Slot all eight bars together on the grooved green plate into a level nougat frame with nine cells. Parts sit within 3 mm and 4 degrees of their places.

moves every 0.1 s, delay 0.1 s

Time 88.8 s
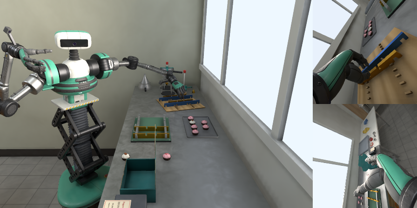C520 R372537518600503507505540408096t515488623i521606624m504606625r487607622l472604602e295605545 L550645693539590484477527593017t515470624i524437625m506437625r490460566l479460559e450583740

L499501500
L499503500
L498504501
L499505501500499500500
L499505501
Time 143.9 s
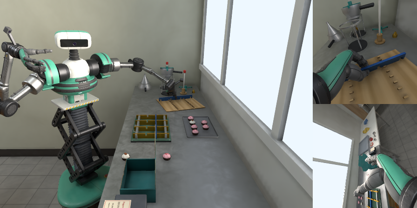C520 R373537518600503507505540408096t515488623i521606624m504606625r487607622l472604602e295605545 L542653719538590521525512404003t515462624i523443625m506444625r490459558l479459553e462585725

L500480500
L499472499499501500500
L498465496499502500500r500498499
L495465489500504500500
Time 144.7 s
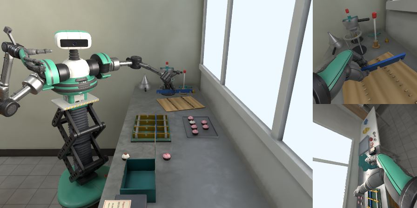C520 R373537518600503507505540408096t515488623i521606624m504606625r487607622l472604602e295605545 L536635706542589515507513401003t515462624i523443625m506444625r490457556l478458551e459581731

L479500452501519499500
L479499452501519499500
L480499452501519499500
L480500453501519499500
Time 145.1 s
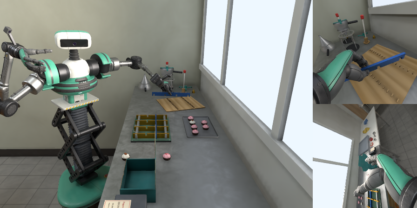C520 R373537518600503507505540408096t515488623i521606624m504606625r487607622l472604602e295605545 L526635682547588503476515404003t515462624i523443625m506444625r490457556l478458551e459581730

L480500453501519499500
L480499452501519499500e509501488
L480499452501519499500
L481498453501519499500
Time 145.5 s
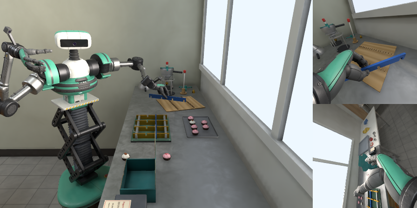C520 R373537518600503507505540408096t515488623i521606624m504606625r487607622l472604602e295605545 L517635662548587491451518415003t515462624i523443625m506444625r490457556l478458551e463582725

L480499453501518499500
L480499452501519499500
L480499452501519499500
L481499453501519499500
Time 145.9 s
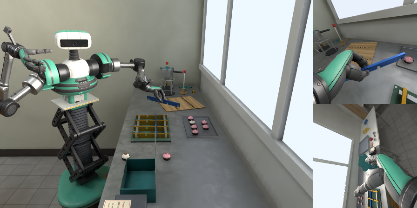C520 R373537518600503507505540408096t515488623i521606624m504606625r487607622l472604602e295605545 L508634641545587480430521432003t515462624i523443625m506444625r490457556l478458551e467585717

L481499453501519499500e509503479
L480499453501519499500e509500476
L480499453501519499500
L481499453501519499500
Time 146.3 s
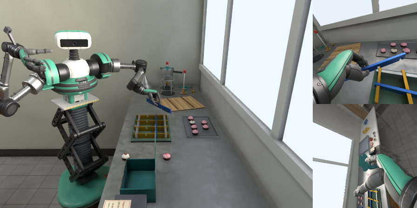C520 R373536518600503507505540408096t515488623i521606624m504606625r487607622l472604602e295605545 L500634623540587471416523451003t515462624i523443625m506444625r490457556l478458551e470586709

L481499453501519499500
L481499452501519499500e506501474
L481499452501519499500e505499473
L482498454501518499500e504500476
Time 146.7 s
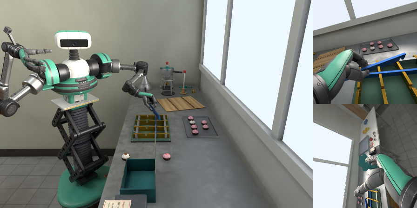C520 R373537518600503506505540408096t515488623i521606624m504606625r487607622l472604602e295605545 L490634600531587462405525480003t515462624i523443625m506444625r490457556l478458551e473587695

L484499459500516499500e502501478
L486502466500514499500e501502481
L490508476500510500500e500503486
L494513486500506500500
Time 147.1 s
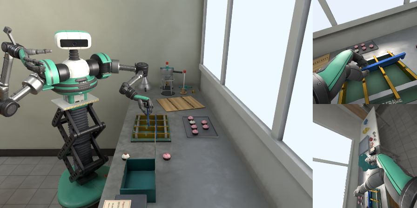C520 R372537518600503506505540408096t515488623i521606624m504606625r487607622l472604602e295605545 L484635586525587457404526498003t515462624i523443625m506444625r490457556l478458551e473587688

L497512494500503500500
L499509498
hold
L500501501
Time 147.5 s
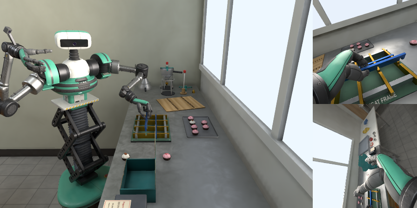C520 R373537518600503507505540408096t515488623i521606624m504606625r487607622l472604602e295605545 L483640583523587457404526502003t515462624i523443625m506444625r490457556l478458551e473589685

hold
Lt500486495i499507497m500508496
hold
L500501500500500499500
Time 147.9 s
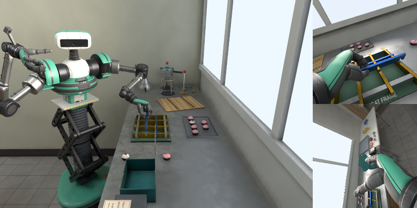C520 R372537518600503507505540408096t515488623i521606624m504606625r487607622l472604602e295605545 L483640583523587457404526502003t514462624i523444625m506444625r490457556l478458551e473590685

L500503500499500498500
L500505500499500497500
L501504500
L501504500500499498500
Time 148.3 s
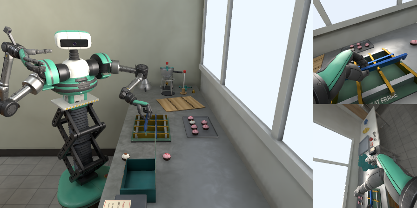C520 R372537518600503507505540408096t515488623i521606624m504606625r487607622l472604602e295605545 L483642583525586456404529502003t514462624i523444625m507444625r490457556l478458551e473591685

L500504500499499498500
L500505500
L500504500500500499500
L500504500
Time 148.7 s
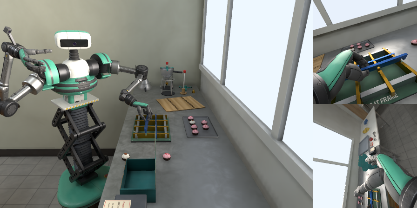C520 R372537518600503507505540408096t515488623i521606624m504606625r487607622l472604602e295605545 L484644583527585455405531501003t514462624i523444625m507444625r490457556l478458551e472592684

L500504500t502486495i499506498
L500504500
L500504500
L500505500
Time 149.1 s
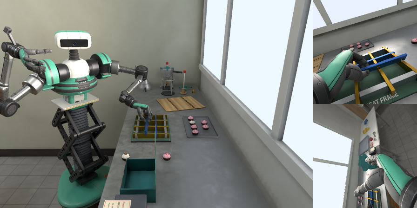C520 R373537518600503507505540408096t515488623i521606624m504606625r487607622l472604602e295605545 L484646583528585456405531501003t515462624i523444625m507444625r490457556l478458551e472593683

L499505500
L499504501
L499503501
L499502500
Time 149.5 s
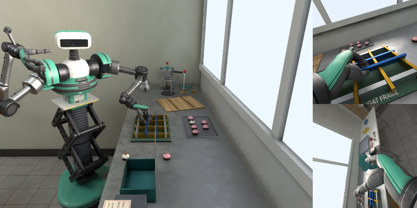C520 R372537518600503507505540408096t515488623i521606624m504606625r487607622l472604602e295605545 L483649583528585456405531501003t515462624i523444625m507444625r490457556l478458551e472594683

L498501500
L498500500500500502500
L498501500500500505500e501496501
L500502500500500508500
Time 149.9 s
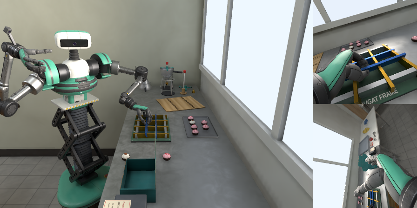C520 R373537518600503507505540408096t515488623i521606624m504606625r487607622l472604602e295605545 L483649583525586456404528501003t515462624i523443625m507444625r490457556l478458551e472594683

L501503500500500510500
L502504500500500511500
L502504501500500509500
L501503501500500505500
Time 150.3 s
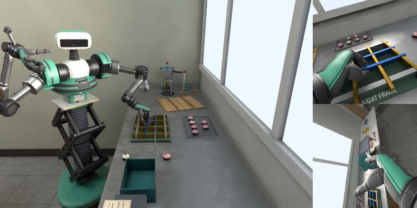C520 R372537518600503507505540408096t515488623i521606624m504606625r487607622l472604602e295605545 L483652583512589456401514501003t515462624i523444625m507444625r490457556l478458551e472593685

L500503500
L500501500
hold
hold
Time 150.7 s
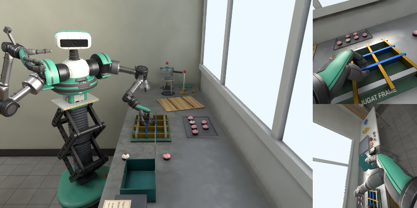C520 R372537518600503507505540408096t515488623i521606624m504606625r487607622l472604602e295605545 L483652583511589456401513501003t515462624i523444625m507444625r490457556l478458551e472593685

L500501500t502487496i499506498
Lt501494498i500503499m499503498
Lt500501500i500499500m500499500
hold
Lt500502500i500498500m500498500
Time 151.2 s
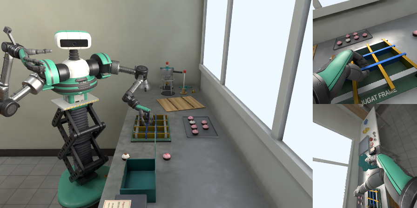C520 R372537518600503507505540408096t515488623i521606624m504606625r487607622l472604602e295605545 L483652583511589456401513501005t515463624i524443625m506444625r490457556l478458551e472593685

Lt500502500i500498500m500498500
Lt500504500i500496500m500496500
Lt500504500i500496500m500495500r500502504l501502502
Lr500501503l500502505
